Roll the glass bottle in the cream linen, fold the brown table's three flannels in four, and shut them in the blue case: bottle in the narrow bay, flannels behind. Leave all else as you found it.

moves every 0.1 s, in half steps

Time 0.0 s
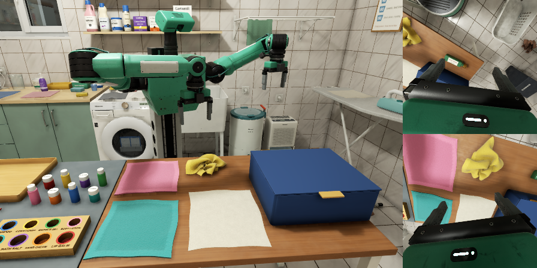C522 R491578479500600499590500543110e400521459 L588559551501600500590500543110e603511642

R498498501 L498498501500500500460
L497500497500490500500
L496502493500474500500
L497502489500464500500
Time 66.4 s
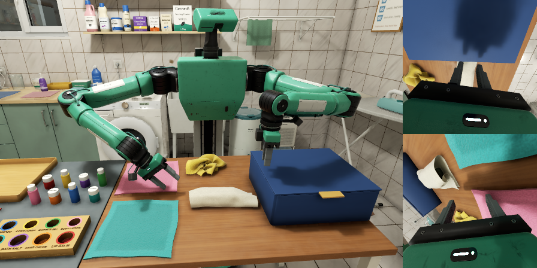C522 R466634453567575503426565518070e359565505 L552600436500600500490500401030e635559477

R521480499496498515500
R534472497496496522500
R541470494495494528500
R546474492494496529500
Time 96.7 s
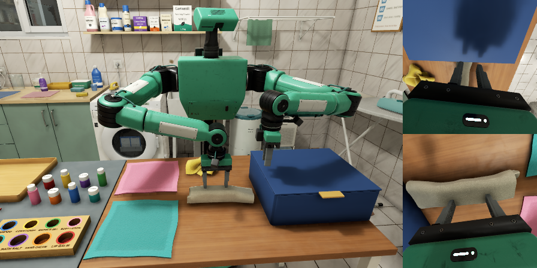C522 R509632444500600499400500495070e419558454 L553600436500600500490500401030e635558477

R496510522
R497510520
R497512520
R497514520
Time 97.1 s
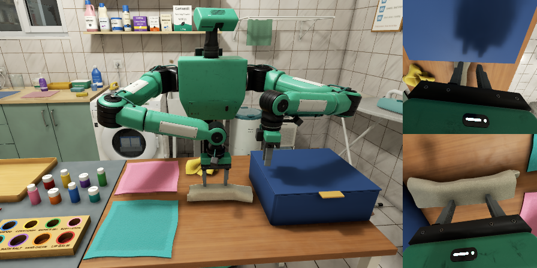C522 R509632447500600498400500495070e419558454 L553600436500600500490500401030e635558477

R499514520
R498516522
R496520522
R497522520
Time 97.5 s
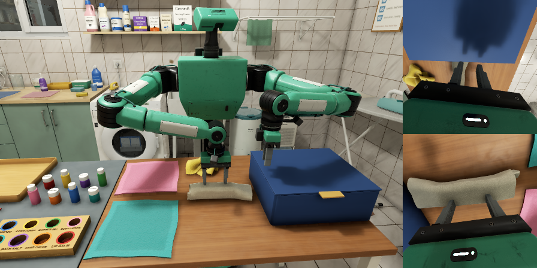C522 R509633449500600498400500495070e419558454 L553600436500600500490500401030e635558477

R496524522
R496528522
R496530522
R496534522
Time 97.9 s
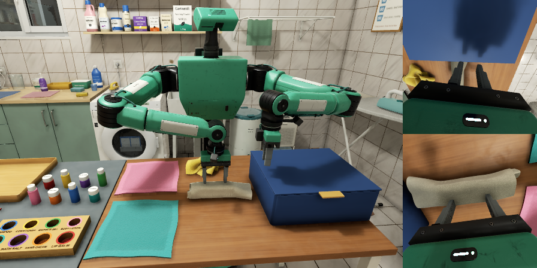C522 R509632452500600497400500495070e419558454 L553600436500600500490500401030e635558477

R496536524
R494538523
R494538523
R494536523
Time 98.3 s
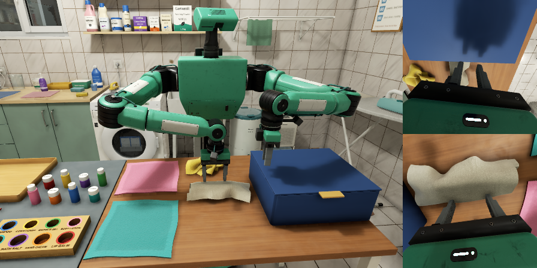C522 R509633456499600497400499495070e419559454 L553600436500600500490500401030e635558477

R495528519
R494520513
R497498510
hold
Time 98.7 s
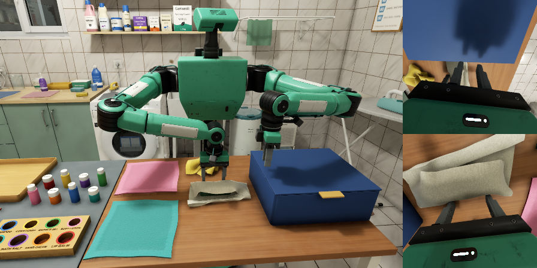C522 R508636458500600500400500495070e418561454 L553600435500600501490500401030e635558477

hold
hold
hold
R494480509
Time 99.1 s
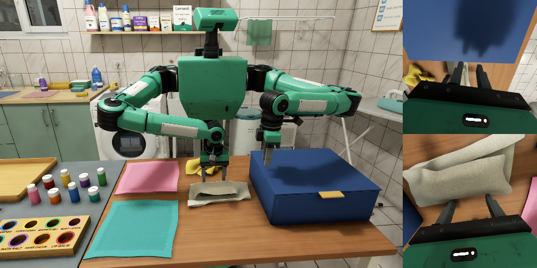C522 R508635458500600500400500495070e418561454 L553600436500600500490500401030e635558477

R487460517501502498500
R475452508501506488500
R465454493502508478500e415484531
R452464485503510472500e394492546
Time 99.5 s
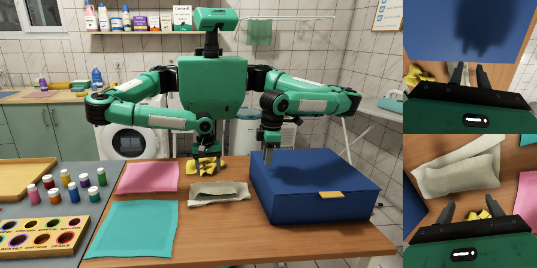C522 R502625458512599501401512500070e407557458 L553600436500600500490500401030e635558477

R443476487504510470500
R435494495504510470500
R429506504503508472500
R423518508503506472500
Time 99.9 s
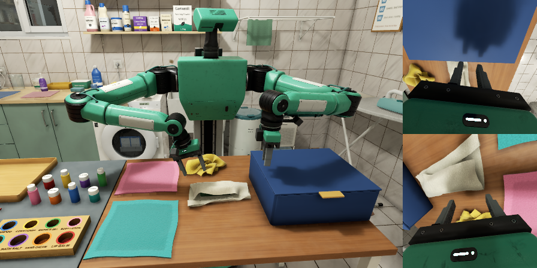C522 R487625457534594502406534507070e382560474 L553600436500600500490500401030e635558477

R423522508504506470500
R431522508504508470500e420508599
R440522509505508472500
R448524509505508472500
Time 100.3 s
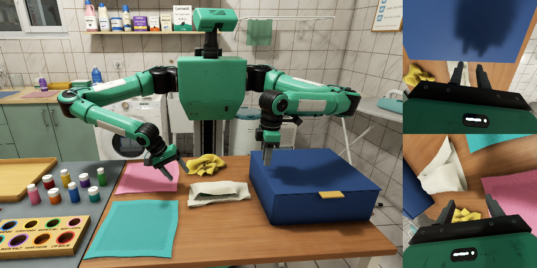C522 R472630459554584503416553513070e364562496 L552600436500600500490500401030e635558477

R454528510506506471500
R466522510504504476500
R480514507504504485500
R493508502
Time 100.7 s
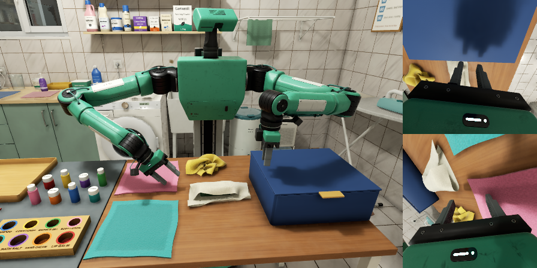C522 R465635461567574503426565518070e357564509 L552600436500600500490500401030e635558477

hold
R501498502
hold
hold
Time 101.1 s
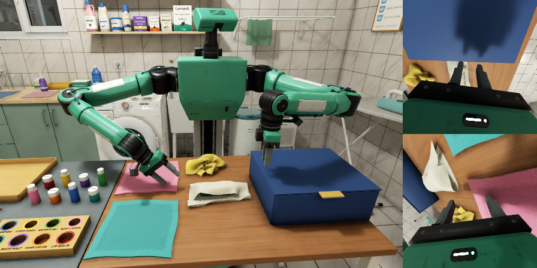C522 R465635461567574503426565518070e357564509 L552600436500600500490500401030e635558477

hold
hold
R504498501
hold
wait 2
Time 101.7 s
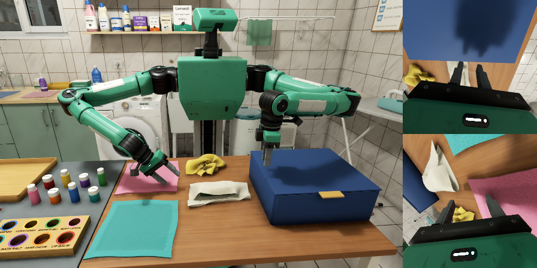C522 R466635460567575504426565518070e357564509 L552600436500600500490500401030e635558477

R509490498495496505500
R518482494491490510500
R525474490490484516500
R528470487487480519500
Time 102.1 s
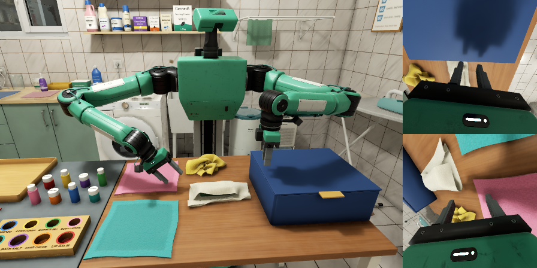C522 R469631459561579504421560509070e359563504 L552600436500600500490500401030e635558477

R529470485486480521500
R529472485486480521500
R529474485487480519500
R529476485487480519500
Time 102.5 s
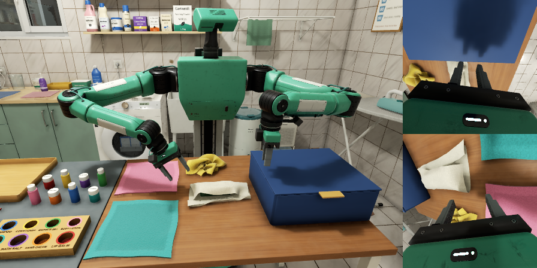C522 R475625455547588503412547491070e366561492 L552600436500600500490500401030e635558477

R527480484487478519500e540478443
R527484484487476517500e544482445
R527484484490474514500e542488451
R527486484493472512500
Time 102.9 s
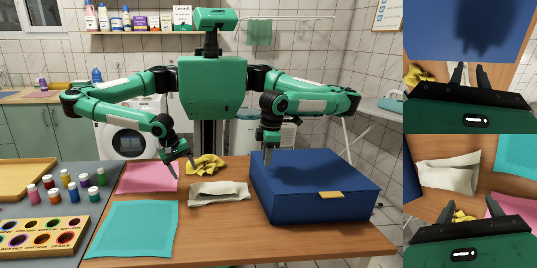C522 R481622451535594503411534471070e375557480 L553600436500600500490500401030e635558477

R527486484493470511500
R527486484491472510500
R527486484491472510500
R526486482493472511500
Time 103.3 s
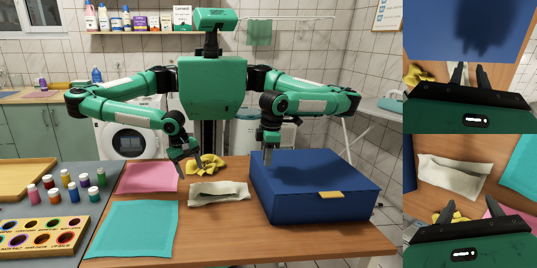C522 R487619447526597504417524449070e385555472 L553600436500600500490500401030e635558477

R526488482493470511500
R525490484493470511500
R523492483493472511500
R521492483493472511500
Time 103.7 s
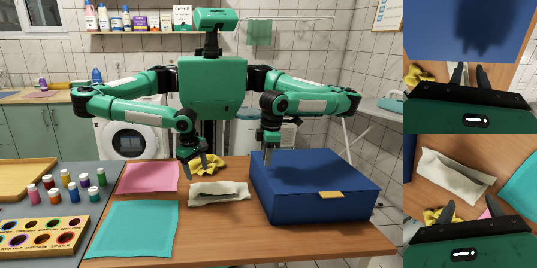C522 R492617443517599504429515431070e394552464 L553600436500600500490500401030e635558477

R521492483491472510500
R521494483491472510500
R519496484494470509500e539486479
R517498484496470507500
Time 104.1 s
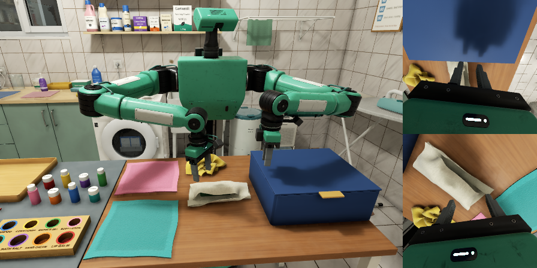C522 R497616439508600501446506416070e403549459 L553600436500600500490500401030e635558477

R518498486497470505500
R518498488497468503500
R516498486497468503500
R516500486499468502500
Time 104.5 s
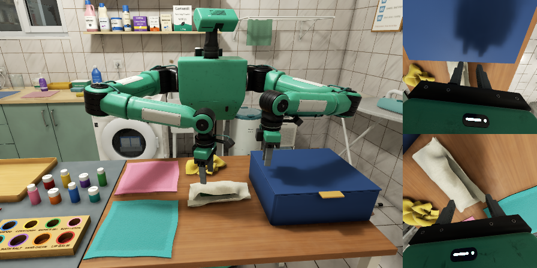C522 R501616435504600501467502406070e409548457 L553600436500600500490500401030e635559477

R514500487499468502500
R513498489497470503500
R513498489497470503500
R511498489499470504500
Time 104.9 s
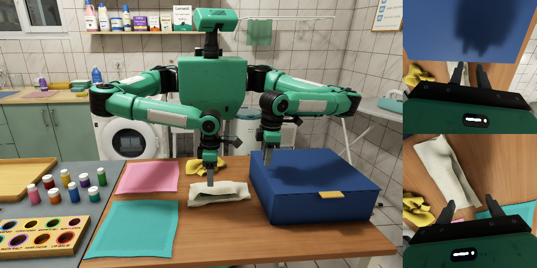C522 R504616432502600501491501400070e414548455 L553600436500600500490500401030e635559477

R509498490499476502500
R506498493500484500500
R502498499500492500500
hold
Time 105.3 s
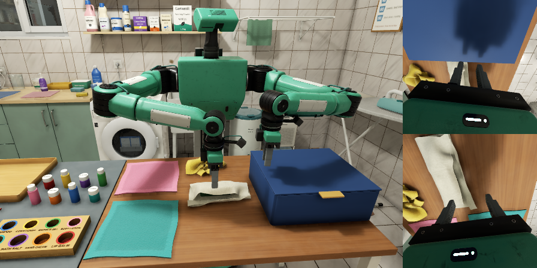C522 R506616430500600501504501400070e417548454 L553600436500600500490500401030e635559477

hold
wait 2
R498498501
R495498503
hold
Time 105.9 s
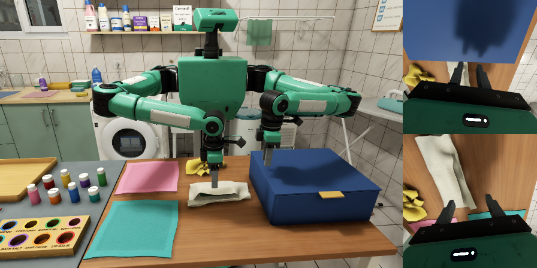C522 R506616430500600501504501400070e417548454 L553600436500600500490500401030e635559477

hold
hold
R501500502498508499514
R501500502498516499500
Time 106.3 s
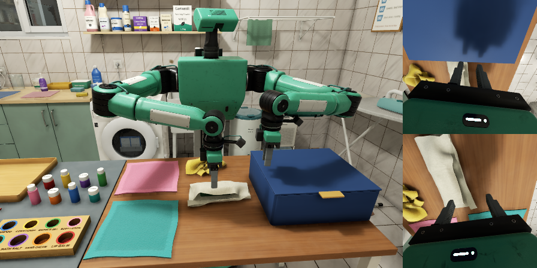C522 R506616430501600500502500400083e417548454 L553600436500600500490500401030e635559477

R501500502500524500500
R504500501500530500500
R503502503499530502500
R501504502499530502500e507498498
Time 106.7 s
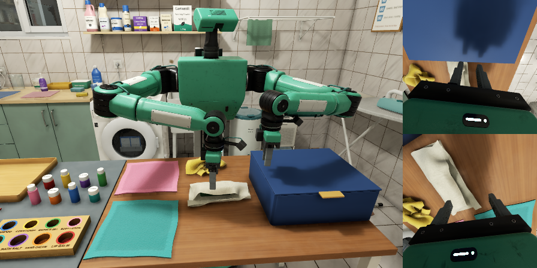C522 R506616430500600500481500402084e418549454 L553600436500600500490500401030e635559477

R501504502500532500500
R501504502500532500500
R501506504500530500500
R503508505500530500500
